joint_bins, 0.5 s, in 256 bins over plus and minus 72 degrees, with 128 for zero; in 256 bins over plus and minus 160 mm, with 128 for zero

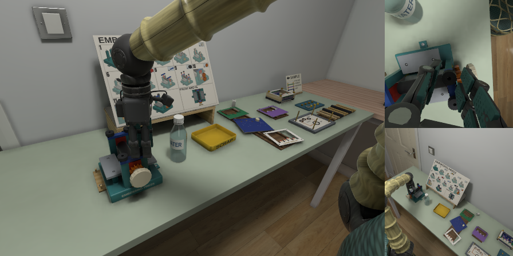R joints 168 -13 -5 108 15 -61 147, 646 -173 150, 0 0 -100, -40 92 0, 37. Torso joints 393. Base. Camera 395 201 458, 25 -83 -49, -95 -31 5

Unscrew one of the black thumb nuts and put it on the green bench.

128 129 129 128 126 129 125 29 128 128 128 128
